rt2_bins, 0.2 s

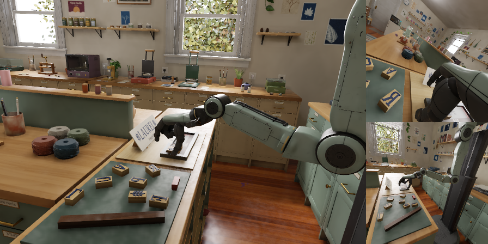R 556 -179 953, 31 -8 -95, 85 -43 31, 48, tips 19 10 148, 20 102 150, 8 53 90, -14 48 80. Base. Camera 331 595 1305, 20 -93 -31, -97 -22 4

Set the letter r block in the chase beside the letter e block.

0 130 153 124 153 127 111 148 128 128 128 128 128 128 128 128 128 128 128 128 128 128 128
